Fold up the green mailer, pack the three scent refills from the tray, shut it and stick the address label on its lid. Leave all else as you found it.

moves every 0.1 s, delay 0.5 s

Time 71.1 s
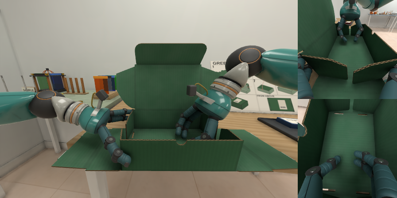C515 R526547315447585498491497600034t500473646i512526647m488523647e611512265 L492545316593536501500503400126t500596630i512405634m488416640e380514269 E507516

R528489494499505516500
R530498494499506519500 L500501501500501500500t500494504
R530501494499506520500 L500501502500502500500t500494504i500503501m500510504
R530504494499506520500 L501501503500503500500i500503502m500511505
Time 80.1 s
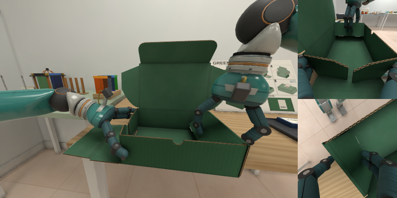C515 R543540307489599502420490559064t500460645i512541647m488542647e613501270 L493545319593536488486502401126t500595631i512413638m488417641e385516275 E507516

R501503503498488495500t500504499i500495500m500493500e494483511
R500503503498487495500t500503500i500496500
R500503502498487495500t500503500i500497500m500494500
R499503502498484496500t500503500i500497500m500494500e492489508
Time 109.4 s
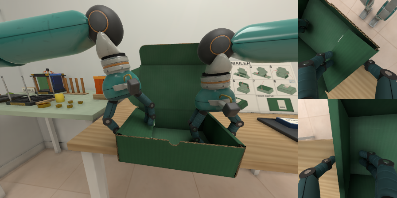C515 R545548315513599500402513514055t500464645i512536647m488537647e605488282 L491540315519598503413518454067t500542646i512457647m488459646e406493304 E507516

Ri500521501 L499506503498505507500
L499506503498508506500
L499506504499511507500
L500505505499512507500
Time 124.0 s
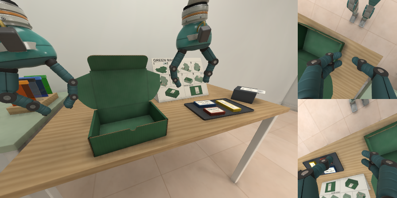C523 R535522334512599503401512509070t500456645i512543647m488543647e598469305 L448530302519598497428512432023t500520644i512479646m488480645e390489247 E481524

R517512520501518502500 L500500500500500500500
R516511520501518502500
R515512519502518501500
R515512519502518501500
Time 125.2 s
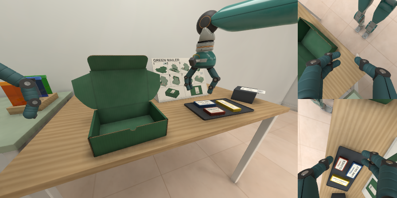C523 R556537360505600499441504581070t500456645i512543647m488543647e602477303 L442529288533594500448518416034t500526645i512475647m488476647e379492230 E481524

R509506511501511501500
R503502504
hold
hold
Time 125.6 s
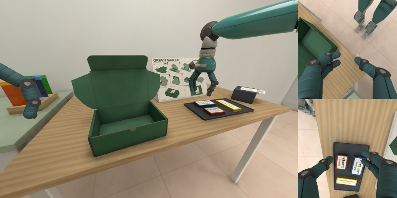C523 R563542368502600499466501594070t500456645i512543647m488543647e600480304 L442529288533594500448518416034t500526645i512475647m488476647e379492230 E481524

hold
B502495500
B506488500
B510480499
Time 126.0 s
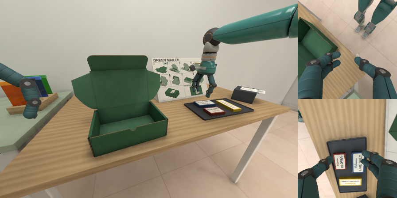C523 R567545373500600500482500598070t500456645i512543647m488543647e597482305 L442529288533594500448518416034t500526645i512475647m488476646e379492230 E481524

B513474499
L502500502 B514470499
B514470499
B512474499
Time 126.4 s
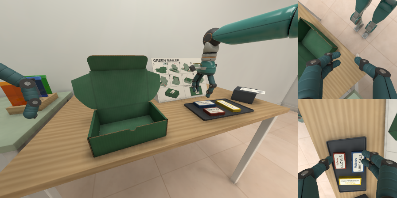C523 R568545374500600500482500598070t500456645i512543647m488543647e598482305 L442529288534594500448518416034t500526645i512475647m488476647e379492230 E481524

B510479500
B506487500
hold
hold
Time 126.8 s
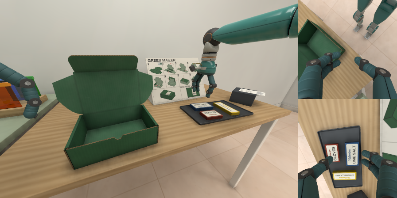C523 R567546373500600500482500598070t500456645i512543647m488543647e596482304 L442529288534594500448518416034t500526645i512475647m488476647e378492229 E481524

hold
hold
R501501501
hold
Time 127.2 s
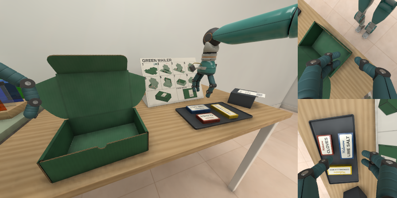C523 R567546373500600500482500598070t500456645i512543647m488543647e597482304 L442529288533594499448518416034t500526645i512475647m488475647e378492230 E481524

hold
L498500501500499499500
L490499507499494496500
L481498513498488493500
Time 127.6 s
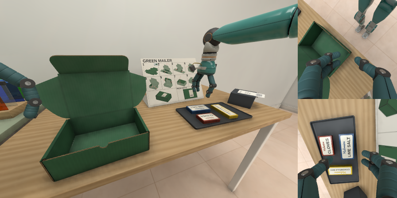C523 R567545373500600500482500598070t500456645i512543647m488543647e598482305 L442529288533594500448518416034t500526645i512475647m488475647e379492230 E481524

L474498516498485492500
L471497517498485491500
L468498518498485491500
L467498518498485491500
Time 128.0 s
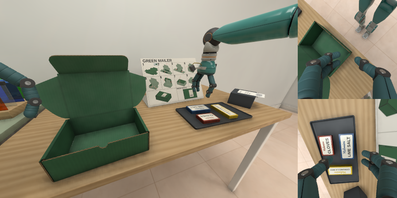C523 R567545373500600500482500598070t500456645i512543647m488543647e597482305 L441529289535594500450519415034t500526645i512475647m488475647e379492230 E481524

L466498518497485492500
L466497518497485492500
L468497518498485491500
L470498517498485491500
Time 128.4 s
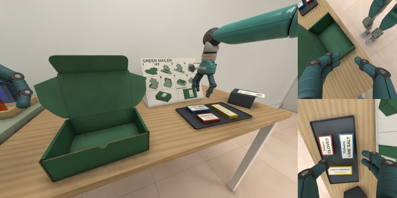C523 R567545373500600500482500598070t500456645i512543647m488543647e598482305 L430528296546589506472520406034t500526645i512475647m488475647e377492226 E481524

L473498516498485492500
L478497516498484492500
L484498515498484492500
L489498515498485492500
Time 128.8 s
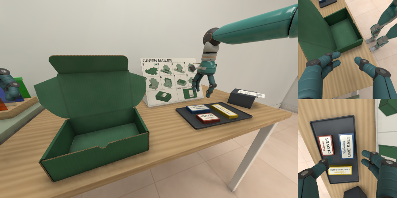C523 R567545373500600500482500598070t500456645i512543647m488543647e598482305 L416526305555582513497518402034t500526645i512475647m488475647e376493224 E481524

L496498514498485491500
L504498512498485491500
L514499510498485492500
L520498509498486492500
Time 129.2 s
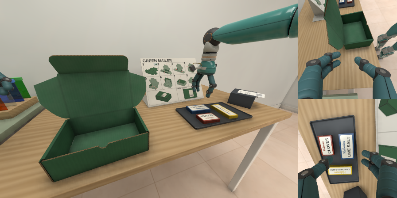C523 R567545373500600500482500598070t500456645i512543647m488543647e598482305 L405525312561576524522513403034t500526645i512475647m488475647e377493225 E481524

L514498505499491495500
L505499502500497498500
hold
hold
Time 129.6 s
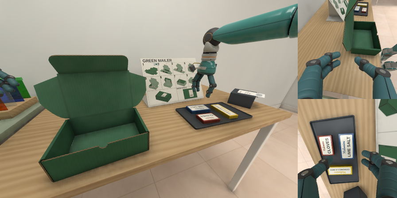C523 R567545373500600500482500598070t500456645i512543647m488543647e598482305 L405524318563569536545505411034t500526645i512475647m488475647e377496225 E481524

R500503500
R500517500
R500533500
R499540500
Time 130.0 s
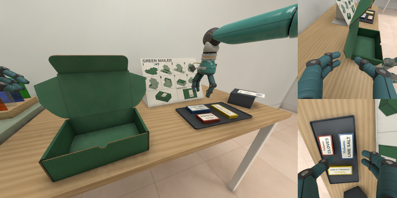C523 R567545373500600500482500598070t500456645i512543647m488543647e597482305 L410524320563565542555501416034t500526645i512475647m488475647e377498223 E481524

R499538500500501500500
R500531500
R500523500t500501500i500499500m500499500
R500515500t500505500i500497500m500497500
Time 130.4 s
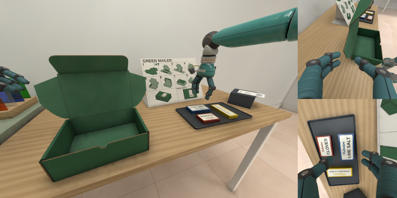C523 R567550374500600500482500598070t500456645i512543647m488543647e597483305 L410524320563565542554501416034t500526645i512475647m488475647e377498223 E481524

R500510500t500501500i500499500m500499500
R500506499i500499500m500499500
hold
R501501499
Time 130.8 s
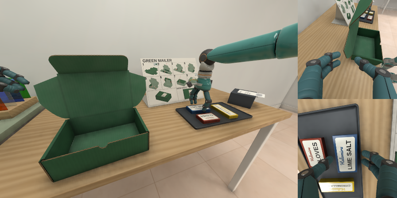C523 R567565373500600500483500598070t500456645i512543647m488543647e594491305 L410524320563565541554501416034t500526645i512475647m488475647e377498223 E481524

Rm500497500
R501500499m500497501
Rt500504500i500496500m500499500
R500501500t500505500i500495500
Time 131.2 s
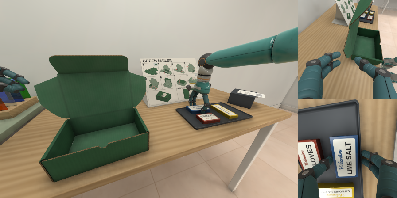C523 R567569374500600500482500598068t500458645i512542647m488543646e592493305 L410524320563565541554501416034t500526645i512475647m488475647e377498223 E481524

Rt500505500i500495500
Rt500505500i500501500
R500501500t500501500i500499500m500499500
Rt500504500i500496500m500496500
R500502500t500507499i500492499m500493500
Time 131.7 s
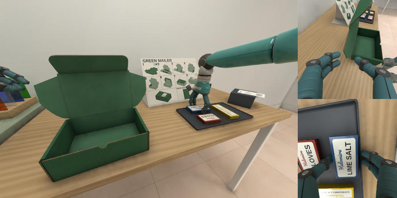C523 R567569373500600500482500598067t500458645i512541647m488543647e592494305 L410524320563565542554501416034t500526645i512475647m488475647e377498223 E481524

Rt500509499m500492500
Rt500509499i500492499m500492499
Rt500508499i500491499m500491499
hold
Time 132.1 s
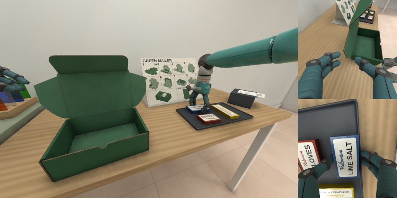C523 R567569373500600500483501598064t500461645i512541647m488543646e592494305 L410524320563565542554501416034t500526645i512475647m488475647e377498223 E481524

hold
R500497500
R500492500
R500482501
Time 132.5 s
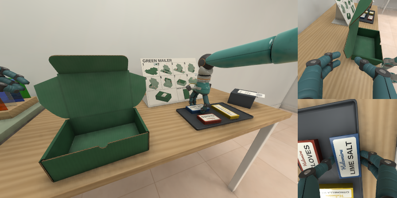C523 R567569374500600500483501598058t500464645i512538646m488540646e592494305 L410524320563565541554501416034t500526645i512475647m488475647e377498223 E481524

R500475501m500493499
R499479500t500509499i500493500m500494500
R499489500
Rm500493500
Ri500493499m500493499
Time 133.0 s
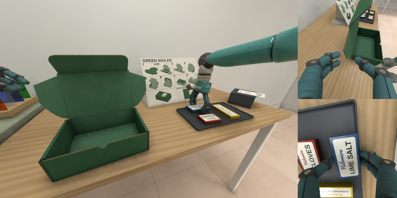C523 R567567373501600499482501598055t500465645i512536646m488538646e592493305 L410524320563565541554501416034t500526645i512475647m488475647e377498223 E481524

R496498497500498500500
R482495488500491500500
R469492479501485500500
R465490474501482499500
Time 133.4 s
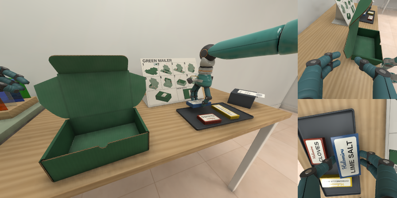C523 R567560374500600500482500598054t500466645i512535647m488538647e595489305 L410524320563565542554501416034t500526645i512475647m488475647e377498223 E481524

R464488472500482499500
R464487470500482500500 L500500500
R464486469500482500500
R464485469500483500500e496493503
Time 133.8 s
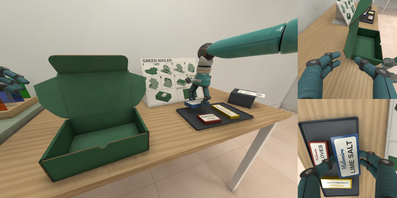C523 R562558370500600500474500596054t500465645i512535647m488537647e596489305 L410524320563565541554501416034t500526645i512475647m488475647e377498223 E481524

R463485468500483500500e493493504
R463485468500483500500e490495505
R463485468500483500500
R463485468500482500500
